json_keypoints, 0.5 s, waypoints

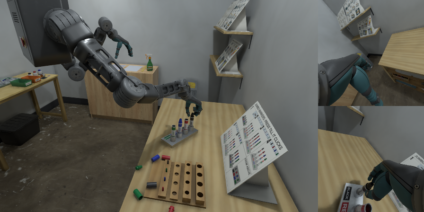R 603 -433 139, -1 0 -100, 93 -36 0, 29, tips 15 25 124, 23 69 125, 6 71 125, -10 41 63. L 454 70 421, 0 0 -100, -100 0 0, 96, tips 15 12 123, 21 -106 124, 4 -106 125, -13 -107 122. Camera -189 -1026 669, 59 67 -44, 76 -65 2
{"right": {"points": [603.8, -432.2, 258.7, 580.0, -423.9, 138.8, 626.1, -441.4, 138.5], "thumb": [14.6, 25.3, 124.1], "index": [23.4, 68.7, 125.0], "middle": [5.9, 70.5, 125.0], "ring": [-10.2, 41.0, 63.3]}, "left": {"points": [454.4, 69.9, 540.8, 396.4, 69.9, 420.8, 512.4, 69.9, 420.7], "thumb": [15.1, 12.0, 123.1], "index": [21.1, -105.7, 124.2], "middle": [4.0, -106.2, 125.3], "ring": [-12.5, -106.9, 121.5]}}

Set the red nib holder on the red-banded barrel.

{"right": {"points": [604.2, -432.7, 298.9, 580.8, -424.6, 179.1, 626.2, -441.9, 178.8], "thumb": [14.7, 24.6, 124.1], "index": [23.5, 68.7, 125.0], "middle": [5.9, 69.2, 125.3], "ring": [-10.2, 40.1, 65.6]}, "left": {"points": [454.4, 69.8, 540.6, 396.4, 69.8, 420.6, 512.4, 69.9, 420.5]}}
